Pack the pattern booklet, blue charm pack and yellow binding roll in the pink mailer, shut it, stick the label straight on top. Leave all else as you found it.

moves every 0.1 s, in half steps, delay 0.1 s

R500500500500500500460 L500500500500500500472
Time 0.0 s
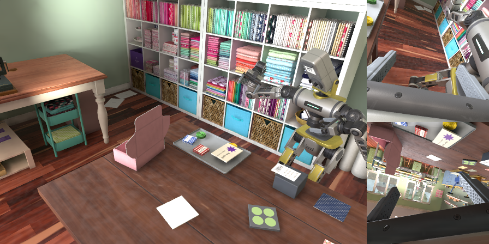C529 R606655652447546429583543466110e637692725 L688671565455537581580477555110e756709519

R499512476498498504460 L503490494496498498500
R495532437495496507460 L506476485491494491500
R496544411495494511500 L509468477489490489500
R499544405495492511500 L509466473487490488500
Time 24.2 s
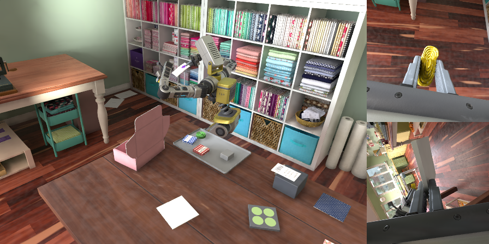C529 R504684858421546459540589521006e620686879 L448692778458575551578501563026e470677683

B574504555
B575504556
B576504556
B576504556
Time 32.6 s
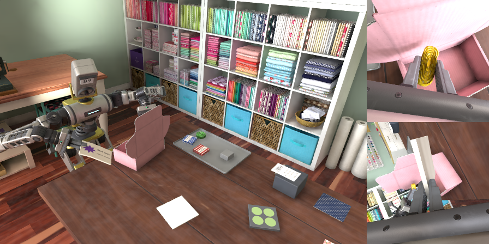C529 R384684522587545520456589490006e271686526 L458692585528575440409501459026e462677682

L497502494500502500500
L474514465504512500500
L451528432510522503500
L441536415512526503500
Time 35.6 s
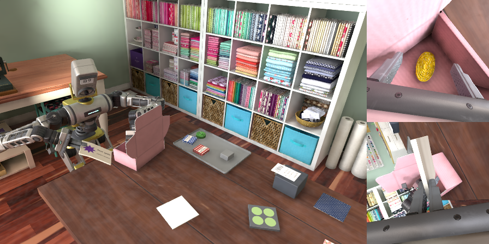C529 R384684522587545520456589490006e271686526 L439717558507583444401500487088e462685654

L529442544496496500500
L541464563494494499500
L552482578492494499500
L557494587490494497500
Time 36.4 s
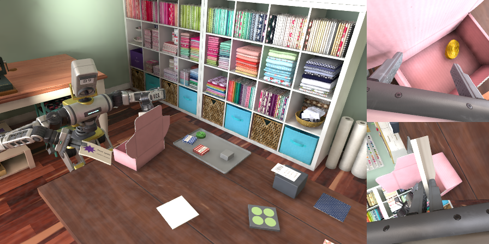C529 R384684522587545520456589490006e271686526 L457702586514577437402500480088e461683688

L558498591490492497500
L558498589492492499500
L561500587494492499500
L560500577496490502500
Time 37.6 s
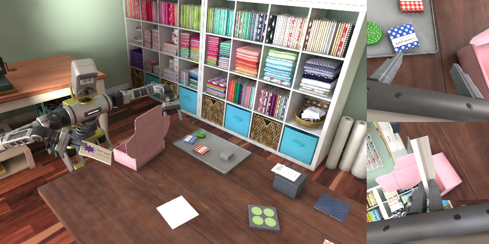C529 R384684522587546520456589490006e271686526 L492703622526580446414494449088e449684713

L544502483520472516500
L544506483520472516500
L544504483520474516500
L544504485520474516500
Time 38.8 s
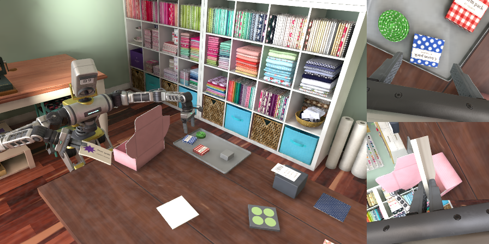C529 R384684522587545520456589490006e271686526 L515714613512599493454500411088e463680670

L496520504500500500500
L498500500
hold
L502504498
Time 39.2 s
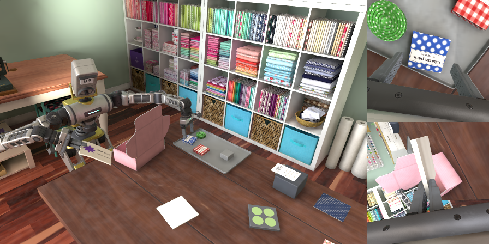C529 R384684522587545520456589490006e271686526 L514722614512599493454500411088e463684673

L509528495
L515552492
L513554493
L506540497
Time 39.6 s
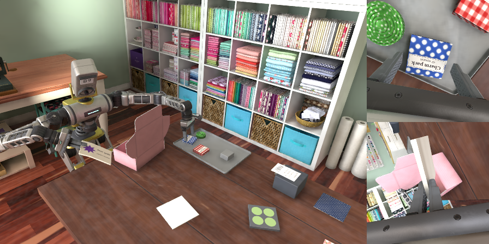C529 R384684522587546520456589490006e271686526 L516728613512599493454500411088e463686672

L502520498
hold
hold
L500504500500500500460
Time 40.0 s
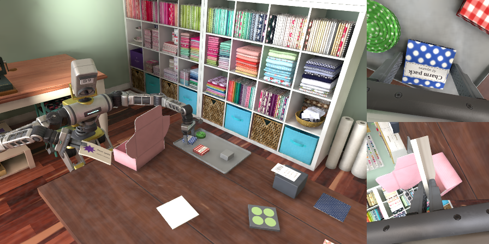C529 R384684522587545520456589490006e271686526 L517733613512599493454500411088e463688671

L500502500500500500460
L500502500500500500463
hold
hold
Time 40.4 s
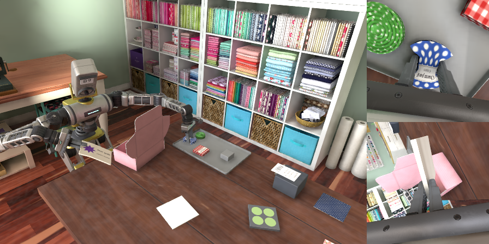C529 R384684522587545520456589490006e271686526 L516733613512599494454500411032e463688671

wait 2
L502458500
L502412500
L498392500
L494404503498502498500
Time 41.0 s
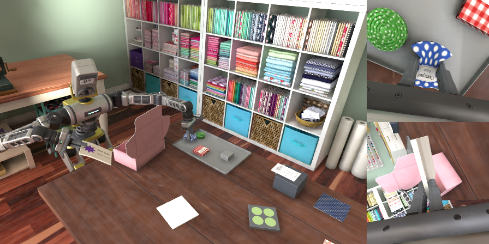C529 R384684522587546520456589490006e271686526 L517724613512599493454500411032e463684670

L487422507493508493500
L479440510489512491500
L470464513487516488500
L464482514484520484500
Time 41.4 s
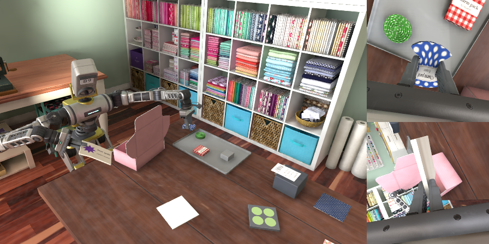C529 R384684522587545520456589490006e271686526 L514707614516598488449498414032e463678674

L458492517480524482500
L456496517480524482500
L454498517480524482500
L454498517480526484500
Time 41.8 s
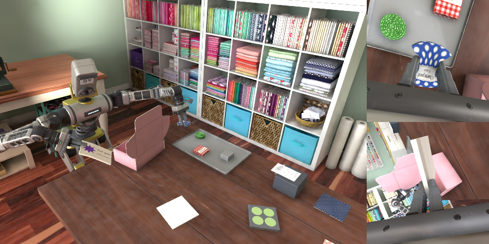C529 R384684522587545520456589490006e271686526 L505704618526593472436495424032e460682691

L454496519480526484500
L452496517480526482500
L452496515480526482500
L450494512482526484500
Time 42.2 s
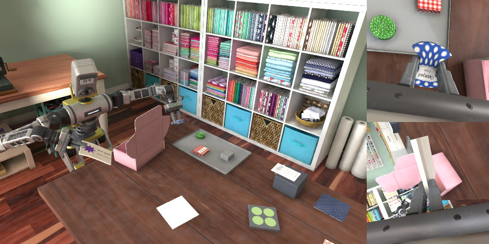C529 R384684522587545520456589490006e271686526 L495703621531583454422495438032e452684709

L449496504485526486500
L449498492489526487500
L448498478497526492500
L446498466503528494500
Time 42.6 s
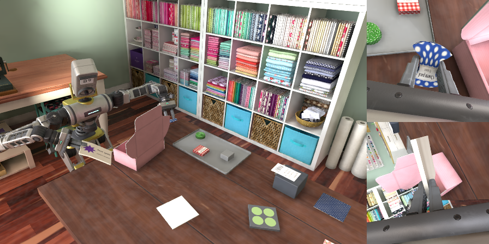C529 R384684522587546520456589490006e271686526 L484702622530573439411499455032e444684720

L443500453506530497500
L442500443512530499500
Re500502500 L441500431518530502500e553496423
L442502425520530502500
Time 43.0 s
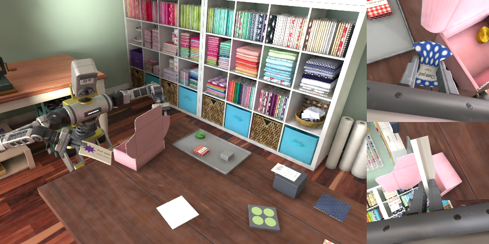C529 R384684522587546520456589490006e271686526 L472702612519576437403503475032e449684714

L440502425522530502500
L440502427522530502500
L444504429520528502500
L447508434518528502500
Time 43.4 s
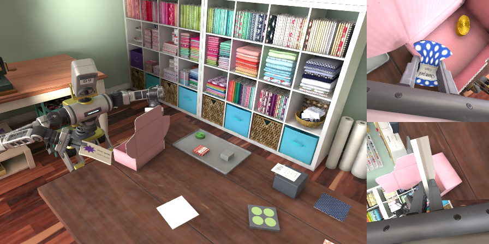C529 R384684522587546520456589490006e271686526 L460703596504585448400503498032e460682692

L454514440516524502500
L461522449514520502500
L470532462510516501500
L477542473508512501500
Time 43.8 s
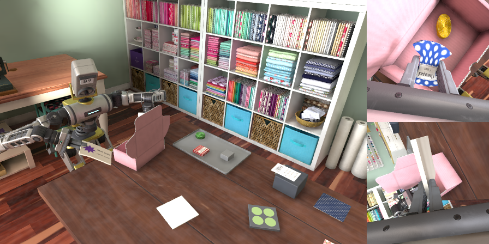C529 R384684522587546520456589490006e271686526 L450706583494591459401501516032e463681673

L486550482
L493556489502504500500
L498562498
L500564500e501518512
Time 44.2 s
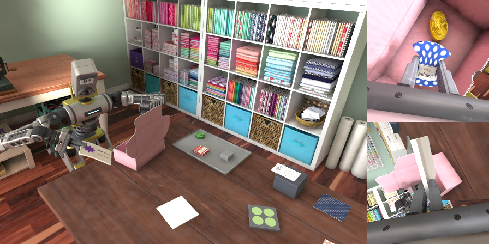C529 R384684522587545520456589490006e271686526 L446716579491593463403500522032e463685667

Re498496502 L500566500e501520508
L500560500
L500538500
L500514502
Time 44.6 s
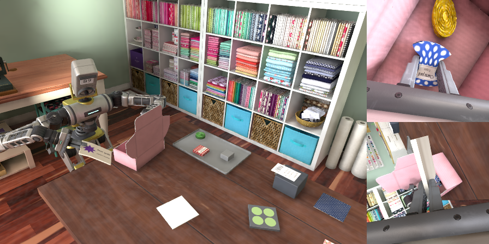C529 R384684522587545520456589490006e271686526 L446730579491593463403500523032e463690669

hold
hold
L500500500500500500540
L500500500500500500540
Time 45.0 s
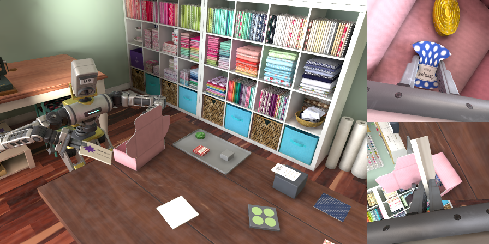C529 R384684522587545520456589490006e271686526 L446732579491593463403500523032e463691670

L500500500500500500540
hold
hold
hold
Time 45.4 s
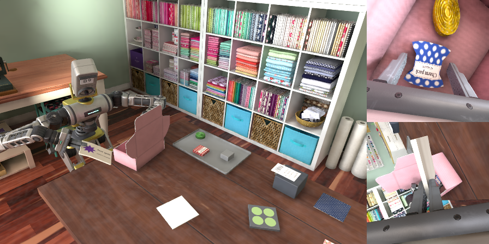C529 R384684522587546520456589490006e271686526 L446732579491593463403500523074e463691670

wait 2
R506498519500492502500 L500458500
R512498538498484502500 L500418500
R513498546498480504500 L500400500
R513498546498480504500 L502404502
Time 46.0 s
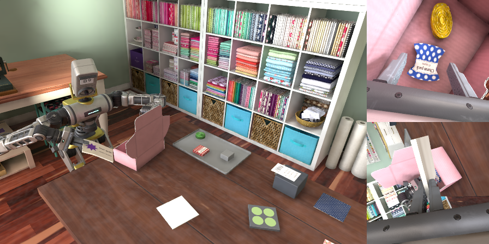C529 R386684527584547526456588486006e274688524 L446721579491593463403500523074e463687669

R515496546500480504500 L504412515500506500500
R513496546500480504500 L510426533498514502500
R513498546498482504500 L524440555496522504500
R513498546498482502500 L535450568495526506500
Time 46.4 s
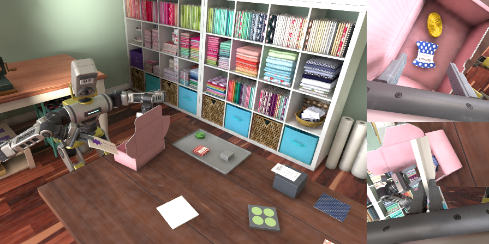C529 R388683537578550538455587478006e282692520 L448703584488592463404499529074e463680669

R513498546500480502500 L547450564493528505500
R513498544500480504500 L556448553489528505500
R513498544498480504500 L566446536487524505500
R511498542498482504500 L566448522487518505500
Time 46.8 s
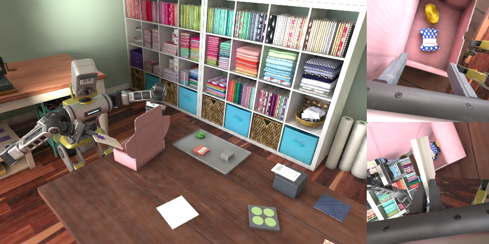C529 R391683547571552548457585471006e291695516 L458692597477589460412499548074e463679680

R507498525500490502500 L541468509492510501500
L514490502
hold
L500500498
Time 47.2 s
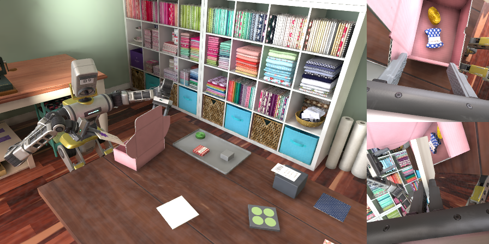C529 R392683551567553552458585467006e298696515 L466686599473587458416500554074e462678679

R500500500
B499500501
B496500511
B489500528
L502500504 B483499544
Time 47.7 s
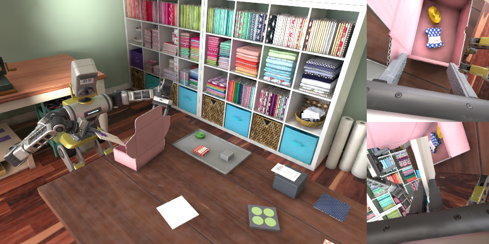C529 R393683552567553553458585467006e298696515 L466686600474587458415500552074e462678681

R500498504 B481499549
B483499544
B489500529
hold
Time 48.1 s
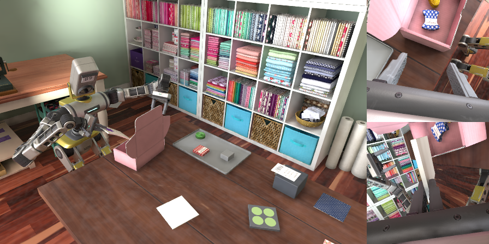C529 R398683564559553561463585462006e309696515 L464686622480587454409500541074e449678701

L500502496
hold
hold
R500500500
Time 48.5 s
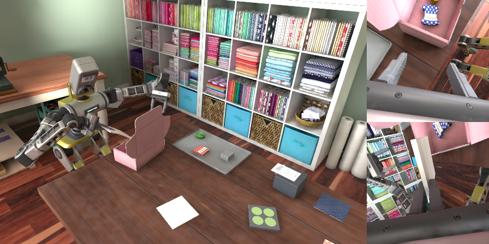C529 R398683566558553562464585461006e311696515 L463686624481587454408500539074e447678704

hold
hold
hold
R543510507500494500500 L539500476
R587522514500488500500 L580500453
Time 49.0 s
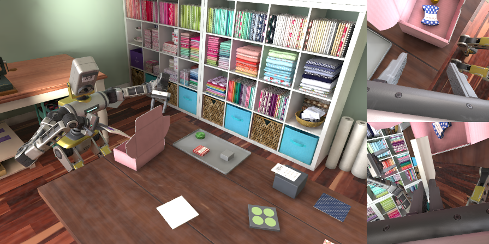C529 R399683566558553562464585461006e311696515 L464686624481587454408500539074e447678704

R609528516500486500500 L593504444
R605526518500486500500 L582500451
R595528517500488500500 L565498463
R587536514498490500500 L550500471500500500500
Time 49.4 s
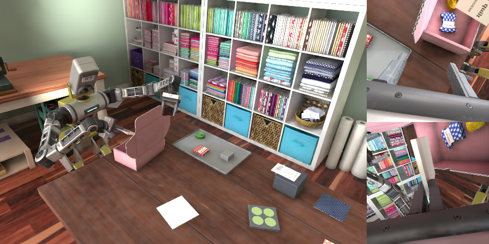C529 R421688570550553568468585458006e333700517 L482686613480587454408500539074e450674686

R567542510496492500500 L528500483
R546550505496494502500 L511500493
R524560499494498503500 L504500498
R511564495491500507500
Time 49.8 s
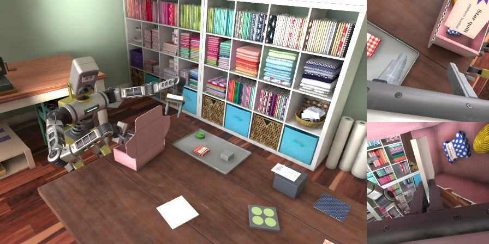C529 R434698572545555570470583454006e346702522 L487686610480587454408499539074e449671677

R499560488487500509500
R492556481481500512500
R483550474476500515500
R481540472474500517500
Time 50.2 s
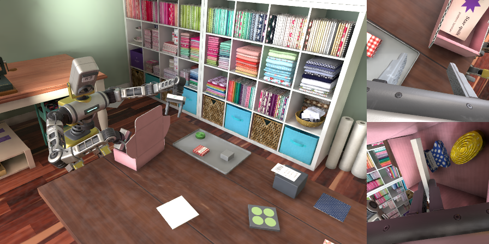C529 R433711569541566563464575445006e346704523 L487686610480587454408500539074e449671677

R486524480483500512500
R495508491
hold
hold
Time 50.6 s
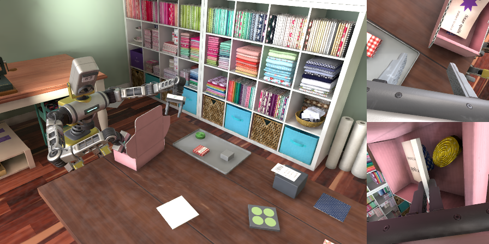C529 R431716565536575555459566437006e346702522 L487686610480587454408500539074e449671677

R498508496487500509530 L498500498500502500470
R495514489474500517500 L498502496
R491512487467500520500 L498502496
R488504485469500521500 L498504496500502500500
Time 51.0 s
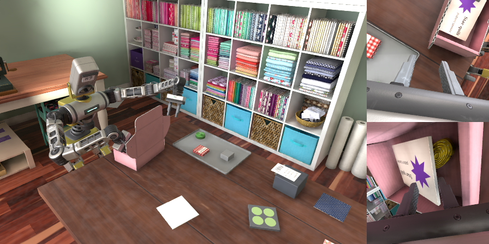C529 R430717564530584546454555430036e348699522 L487686610480587454408500540044e449671677

R488484483478500516500 L496504496
R490460483489500507500 L496504496
R490438485502504500500 L496502496
R488430485512510497500 L496502496500502500500
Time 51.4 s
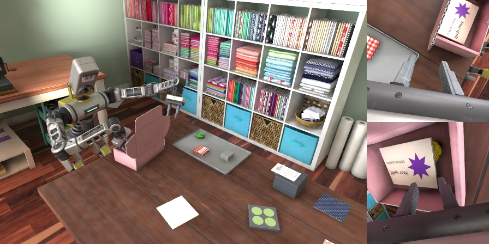C529 R428712561522591534450541424036e352692523 L487687609479587455409500541044e449671676

R487444476516520502500 L497502494
R483464470513528508500 L497502494500502500500
R481476470513532512500 L496502496
R479478469513534514500 L496504496500502500500
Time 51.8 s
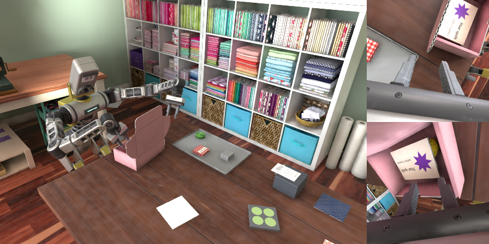C529 R425701555526588539437546437036e349688521 L486688608479587455409500542044e449671676

R480478465511534513500 L498504496
R480478465511534513500 L498504496500502500500
R480480467511534513500 L496502496
R480480467511534513500 L497502494
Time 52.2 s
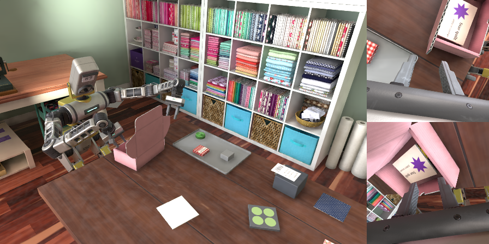C529 R420697548527588540419543460036e344686519 L485688607478587455410500543044e449672675

R480478467511534511500 L497502494500502500500
R480478467511534511500 L498504496
R480480467511532513500 L498504496
R482480468511532513500 L496504496500502500500
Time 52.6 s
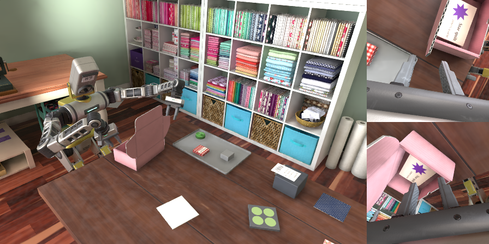C529 R416692541530587540409538485036e339684518 L485689606478587455410500544044e449672674

R486480466511534513500 L496502496
R492484467511534513500 L496502496
R502488468511534513500 L498502496
R510490469511534511500 L498504496500502500500
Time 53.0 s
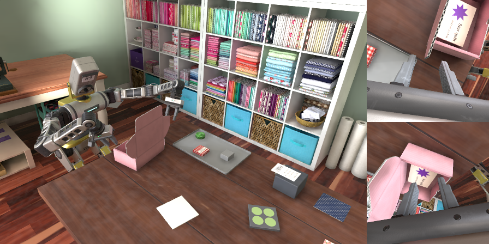C529 R413688534531587539405528512036e337681517 L484689605477587456411500545044e449672674

R520494470511532511500 L498504496
R526498469511532513500 L496504496500502500500
R530498469511534513500 L496502496
R530496469511534511500 L496502496500502500500
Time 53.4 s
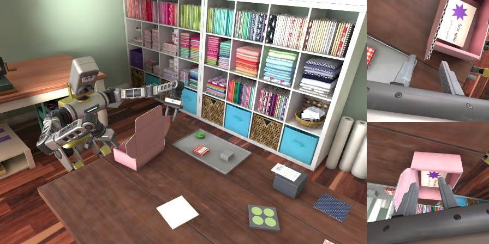C529 R418687527532587539409517537036e340679518 L484690604477587456411500546044e449673673

R528496469511534511500 L497502494
R529498471511532511500 L499502494500502500500
R529502477509528511500 L498502496
R530504487507522509500 L496502496
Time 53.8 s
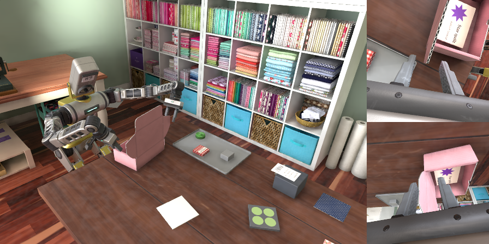C529 R424687521533586538419505559036e346675521 L483691603476587456412500547044e449673672

R528510503505512507500 L496504496500502500500
R528518517502502504500 L496504496
R529522529500492502500 L496504496
R526522533500488500500 L498502496500502500500
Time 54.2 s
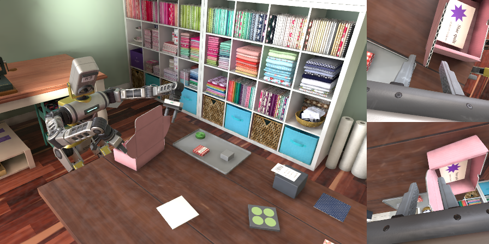C529 R430689522532587538423500564036e352674524 L482691601476587456412500548044e449673672

R518514522
hold
hold
hold
R500500500500500500464 L500500500500500500460
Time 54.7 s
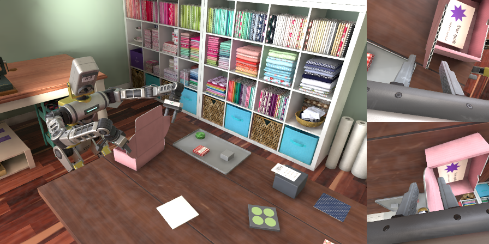C529 R433692526530587540420500561036e355675526 L482692601475587457413500549044e449673671

L500500500500500500460
L500500500500500500464
hold
hold
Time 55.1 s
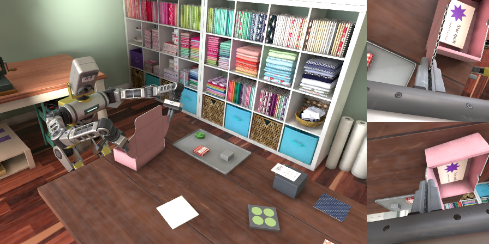C529 R433692526530587540420500560002e355675526 L482692601475587457413500549002e449673671

hold
R498500504500516500500 L494500501500484500500
R495500509500530500500 L488500501500468500500
R492500513500536500500 L484500500500462500500
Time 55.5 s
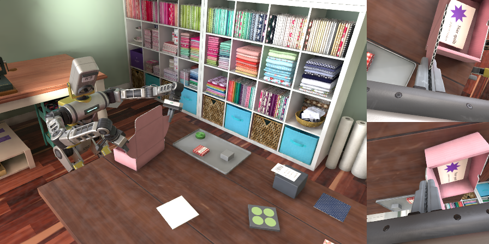C529 R433692526532587539423500564002e354676525 L482692601477587456411500545002e449674673

R494500515500538500500e460506479 L484500498500464500500
R496500516500538500500 L484500498500464500500
R496500518500536500500 L482500496500464500500
R498500518500536500500 L483502494500464500500
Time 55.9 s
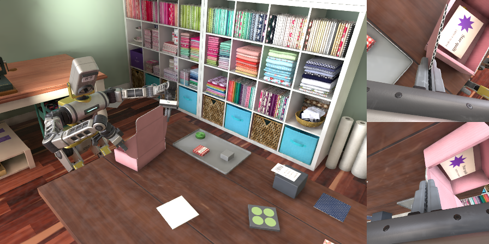C529 R431692529541587528444500583002e345678520 L479691602491587451402500519002e450677683

R500500518500536500500 L483500494500464500500
R500500518500536500500 L483500492500464500500
R502500520500536500500 L483500490500464500500
R502500520500536500500 L481500490500464500500
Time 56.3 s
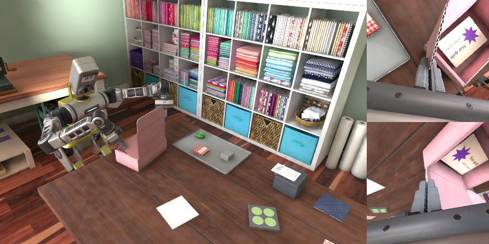C529 R431692532547587516468500595002e341678518 L476691601505587450400500491002e450677688

R502500520500536500500 L481500490500464500500
R502500520500536498500 L481502490498464500500
R502502520500536498500 L481502490498464500500
R503502523500536496500 L481502490496464500500
